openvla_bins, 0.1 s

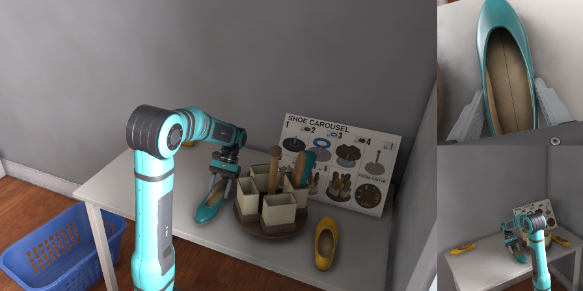R -2 181 1394, -28 96 -10, -91 -23 36, 58. Camera 925, 0 -85 -53

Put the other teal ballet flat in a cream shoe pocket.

128 120 123 129 128 129 103
